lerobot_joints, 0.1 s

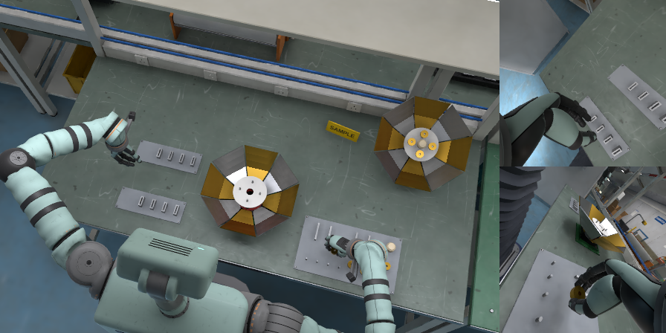R joints -2 59 -10 103 105 -70 -34, 354 -353 74, 0 0 -100, 50 87 0, 18, tips 13 24 104, 20 54 105, 6 56 105. L joints 96 80 -111 104 -97 78 -70, 429 320 217, -1 -59 -80, 15 -80 59, 16, tips 13 -25 105, 20 -54 105, 6 -54 106. Torso joints 336. Base. Camera -142 -235 1718, 39 12 -91, 27 -96 -1
{"right_j1.pos": -1.8, "right_j2.pos": 59.4, "right_j3.pos": -10.1, "right_j4.pos": 103.3, "right_j5.pos": 105.0, "right_j6.pos": -69.8, "right_j7.pos": -34.4, "right_grip.pos": 23, "right_thumb_x.pos": 12.9, "right_thumb_y.pos": 24.0, "right_thumb_z.pos": 104.0, "right_index_x.pos": 20.0, "right_index_y.pos": 54.3, "right_index_z.pos": 105.4, "right_middle_x.pos": 5.7, "right_middle_y.pos": 55.7, "right_middle_z.pos": 104.9, "left_j1.pos": 95.8, "left_j2.pos": 79.6, "left_j3.pos": -110.7, "left_j4.pos": 104.0, "left_j5.pos": -97.0, "left_j6.pos": 78.2, "left_j7.pos": -70.4, "left_grip.pos": 20, "left_thumb_x.pos": 12.6, "left_thumb_y.pos": -24.9, "left_thumb_z.pos": 104.7, "left_index_x.pos": 20.3, "left_index_y.pos": -53.9, "left_index_z.pos": 105.4, "left_middle_x.pos": 5.6, "left_middle_y.pos": -54.1, "left_middle_z.pos": 105.7, "t1.pos": 335.9, "forward.pos": 0.0, "left.pos": 0.0, "turn_left.pos": 0.0}

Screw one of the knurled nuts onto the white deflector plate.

{"right_j1.pos": -2.0, "right_j2.pos": 65.4, "right_j3.pos": -7.0, "right_j4.pos": 108.9, "right_j5.pos": 109.7, "right_j6.pos": -71.4, "right_j7.pos": -28.7, "right_grip.pos": 5, "right_thumb_x.pos": 13.7, "right_thumb_y.pos": 34.2, "right_thumb_z.pos": 101.2, "right_index_x.pos": 19.2, "right_index_y.pos": 50.1, "right_index_z.pos": 104.0, "right_middle_x.pos": 5.5, "right_middle_y.pos": 51.2, "right_middle_z.pos": 103.2, "left_j1.pos": 95.9, "left_j2.pos": 79.7, "left_j3.pos": -110.7, "left_j4.pos": 104.0, "left_j5.pos": -97.0, "left_j6.pos": 78.3, "left_j7.pos": -70.4, "left_grip.pos": 21, "left_thumb_x.pos": 12.7, "left_thumb_y.pos": -24.7, "left_thumb_z.pos": 104.7, "left_index_x.pos": 20.2, "left_index_y.pos": -53.1, "left_index_z.pos": 105.4, "left_middle_x.pos": 5.5, "left_middle_y.pos": -53.7, "left_middle_z.pos": 105.7, "t1.pos": 335.3, "forward.pos": 0.0, "left.pos": 0.0, "turn_left.pos": 0.0}
